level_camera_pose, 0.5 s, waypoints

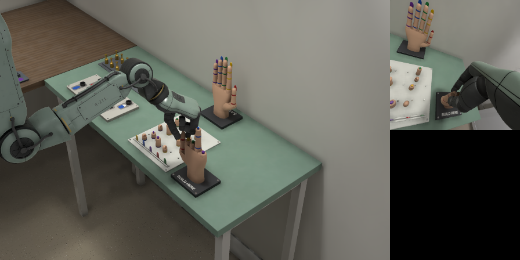R -33 927 1205, 0 100 0, 99 0 15, 3, tips 20 40 148, 22 69 150, 8 53 78, -13 50 70. Base. Camera 1066, 0 60 80, 100 0 0
R492732551500600500599500515003t500500500i500500500m500500500r500500500 B500500500

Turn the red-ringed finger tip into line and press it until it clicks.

R492732551500600500592500539000t500507498i501491497m500500499r499503497
